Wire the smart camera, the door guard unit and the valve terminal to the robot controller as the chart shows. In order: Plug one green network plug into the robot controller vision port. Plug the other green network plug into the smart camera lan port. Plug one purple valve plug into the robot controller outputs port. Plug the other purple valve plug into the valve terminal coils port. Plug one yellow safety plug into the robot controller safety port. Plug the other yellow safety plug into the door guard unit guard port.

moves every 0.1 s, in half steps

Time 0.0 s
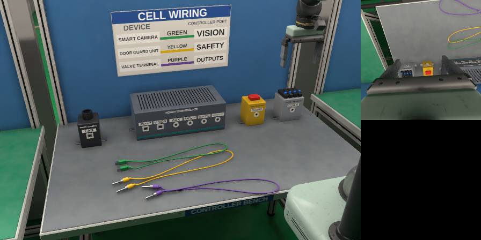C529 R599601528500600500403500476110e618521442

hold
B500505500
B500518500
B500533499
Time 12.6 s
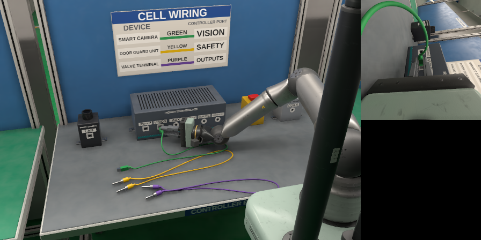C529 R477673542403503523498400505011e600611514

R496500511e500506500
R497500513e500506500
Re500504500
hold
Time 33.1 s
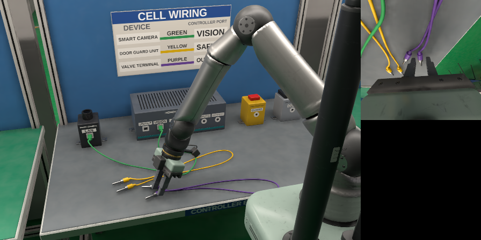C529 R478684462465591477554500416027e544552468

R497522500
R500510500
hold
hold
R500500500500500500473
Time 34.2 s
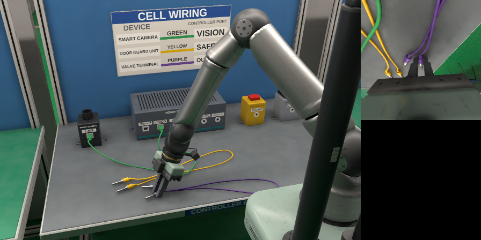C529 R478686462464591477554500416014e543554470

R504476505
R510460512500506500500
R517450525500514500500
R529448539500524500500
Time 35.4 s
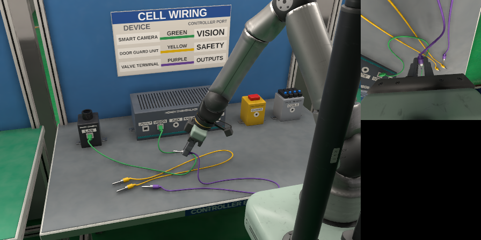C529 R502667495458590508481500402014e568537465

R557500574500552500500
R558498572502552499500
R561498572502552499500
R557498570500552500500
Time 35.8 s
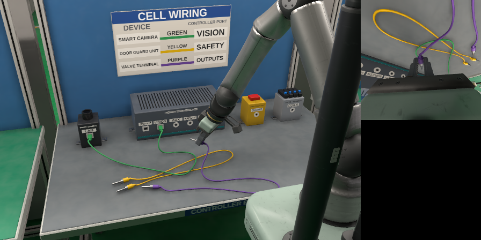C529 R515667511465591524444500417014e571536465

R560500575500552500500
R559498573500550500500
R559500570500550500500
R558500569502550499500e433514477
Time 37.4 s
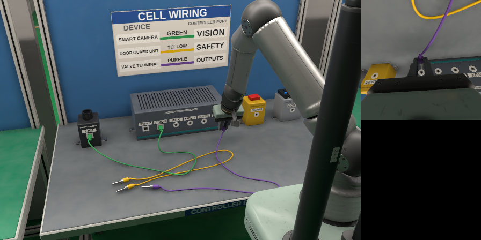C529 R539674546490591541403500477014e549548468

hold
hold
hold
R499500511
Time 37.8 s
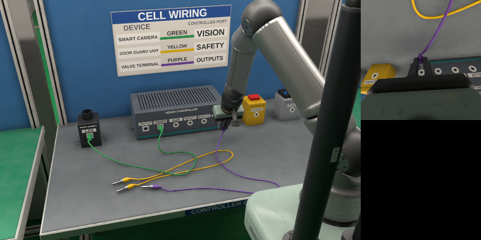C529 R539674547490591541403500477014e549548468

R497500525
R496500534
R495500535
R494500533
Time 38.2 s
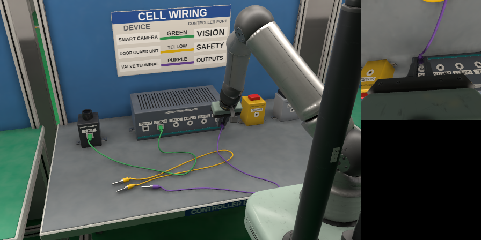C529 R538674554490591541403500477014e545552470

R492500532
R492498532
R492498532
R492498532
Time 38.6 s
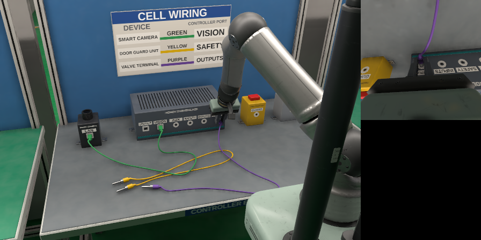C529 R537674559490591540403500477014e542557471

R491498533
hold
R496498514
hold
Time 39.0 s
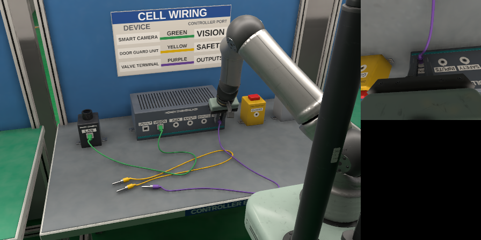C529 R536674561491591540403500477014e541558472

hold
R498498507
R500498500
R500498497
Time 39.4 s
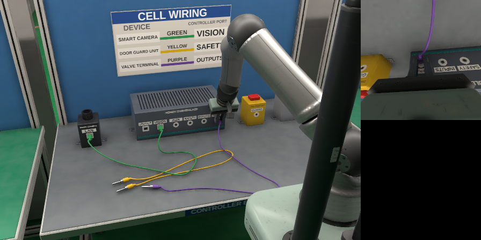C529 R536674561490591541403500477014e541558472

hold
hold
R500498497500500500514
hold
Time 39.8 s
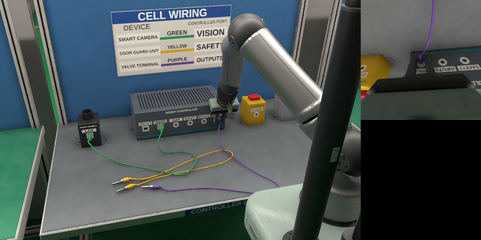C529 R537674560490591541403500477028e542557472

hold
hold
hold
hold
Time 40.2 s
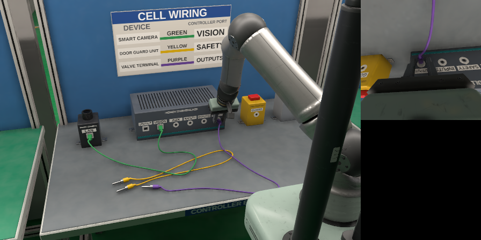C529 R537674560490591541403500477028e542557472

hold
R501490494
R503478487
R502464470500498500500e505468468
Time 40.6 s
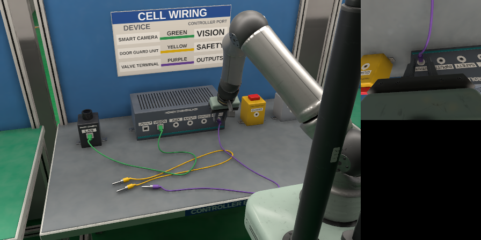C529 R537672559490591541403500477028e542555470

R499454452500494500504e511454453
R485458430500484500500e523446448
R466470417500474500500e534446452
R444488409500462500500e538454464
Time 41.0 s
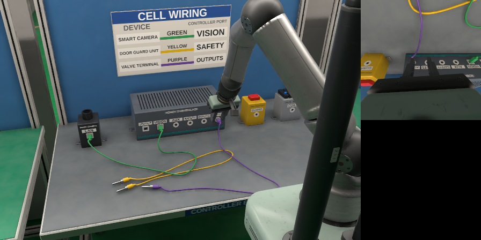C529 R532663542484590540408500462032e547544459

R427502403500454500500e538464477
R421508402499452498500e535474490
R420510400499450498500e530480496
R418510402500448500500e522488498
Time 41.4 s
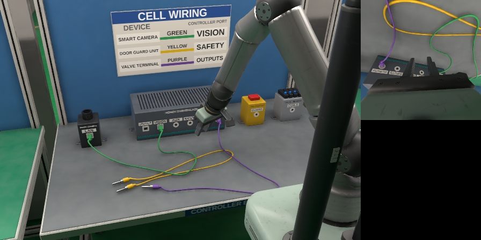C529 R516664523473591532425501434032e555537456

R420510400500448500500e513494500
R420510400498450501500e503498500
R418510399498450501500
R420510398500450500500
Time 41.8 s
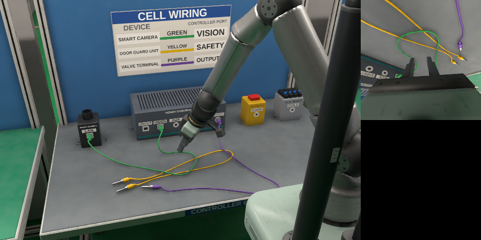C529 R496667498461591517460501408032e556537456

R421510399500450500500
R426514405498454501500
R431518412498460501500
R444524427500472500500
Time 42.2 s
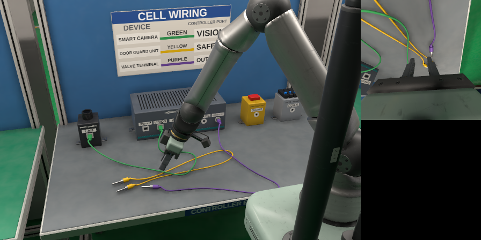C529 R482670480458591505489500401032e549540454

R455526444500484500500
R471524464
R484516480498498501500
R494508492
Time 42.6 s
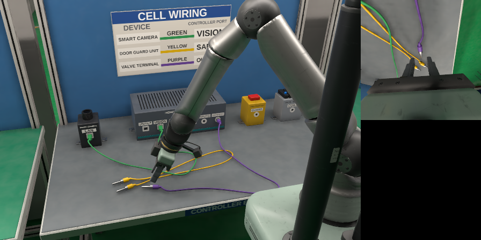C529 R475675470458591501497500400032e544544456

R500502500500500500500
R500500500
hold
hold
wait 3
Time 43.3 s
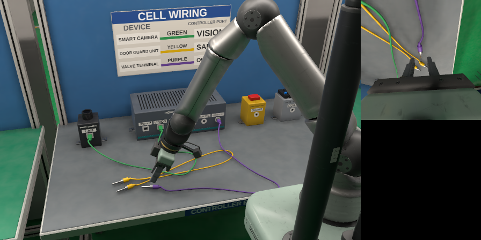C529 R475675470458591502497500400032e544544456

R500506500500500500491
R500514500500498500500
R501524502
R502532499500498500500
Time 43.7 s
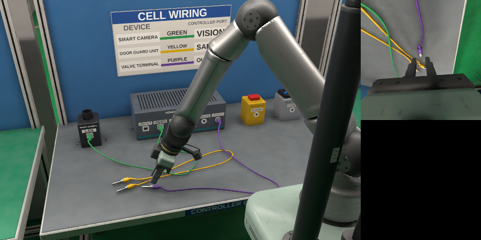C529 R475678470458591501498500400023e545547461

R503536500500496500500
R501534502500496500500
R500524500
R499514498e506518526
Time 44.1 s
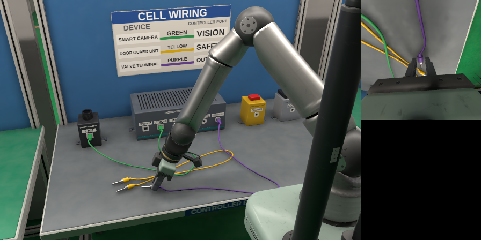C529 R475685470458591500500500400023e546554471

R498506501e505510516
hold
hold
R500500500500498500477
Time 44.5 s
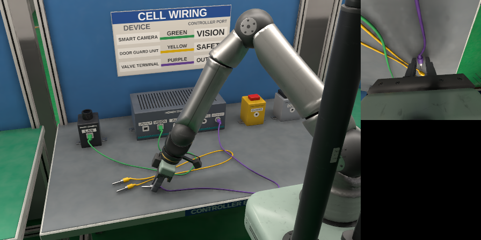C529 R475686470458591500500500400023e546555474

hold
hold
hold
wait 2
R503490500
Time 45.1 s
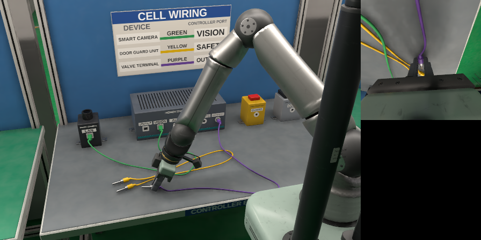C529 R475686470458591500501500400014e546555473

R507476502
R518460509499504498500
R531450519499506498500
R551444531497512497500
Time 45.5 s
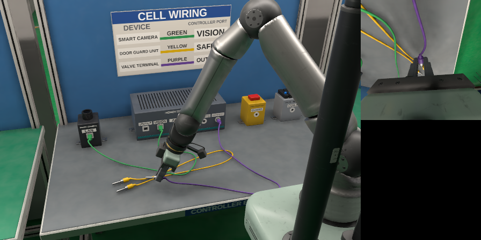C529 R480676474458591501497500400014e547546463

R574446543498518494500
R588456552498522494500
R599472559498526494500
R606486564497528493500e537476491
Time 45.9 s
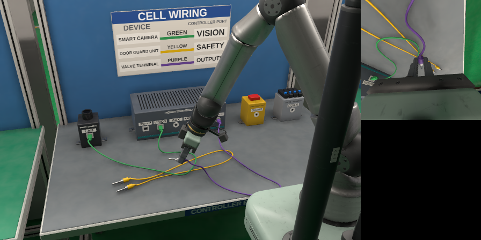C529 R500668486463593506479498402014e556536453

R607494563497528493500e532484498
R604500562499526493500e533490509
R608502564501526494500e534492514
R607500565501528494500e533494515
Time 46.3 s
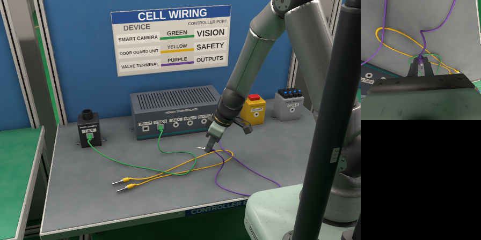C529 R524667500469594512459498409014e564533455

R606500564501528494500e531496516
R606500564501528494500e529498520
R608500564502528496500e530500522
R608500564503528497500e529504523
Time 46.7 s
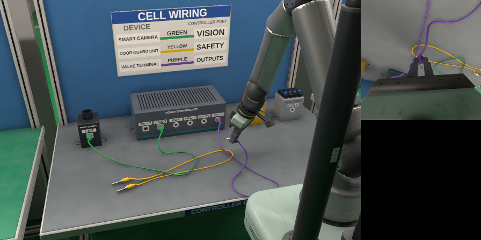C529 R545667512474595518443500418014e571532459

R607500565503528497500
R606500564503528497500
R606500564504528499500
R606498564504528502500
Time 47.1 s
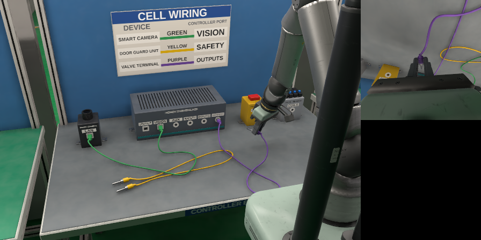C529 R568667526480595525427503432014e578533465

R607498565504528502500
R607498565506528501500e529516533
R606498564507528502500e528518534
R606498564505526503500
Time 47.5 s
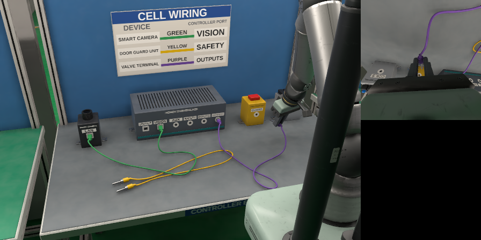C529 R595667542485593533412503452014e585537473

R608498564505528503500
R606498564507528505500
R599500562507526505500
R581508558504522505500
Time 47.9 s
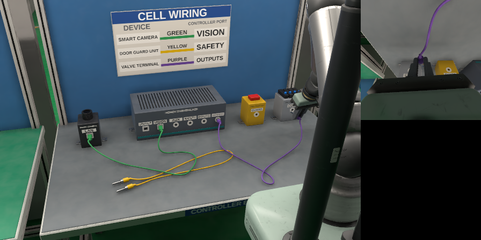C529 R617667556489591539404501470014e593543481

R558518553503516503500e515538541
R532526543503510500500e507538538
R512530534e504532530
R500524523
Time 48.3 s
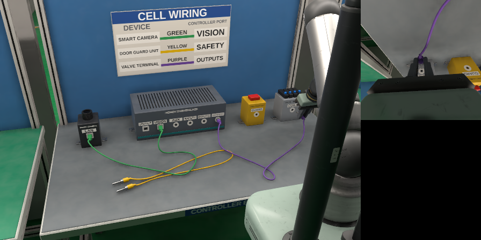C529 R623673565490591541403500476014e595551490

R497516513501500502500
R498506507
hold
hold
hold
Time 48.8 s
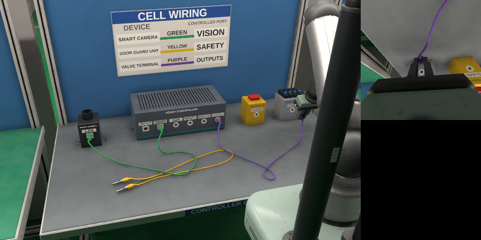C529 R623674566490590541403500476014e596553491

hold
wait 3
R499502511
R496502524
R495502532
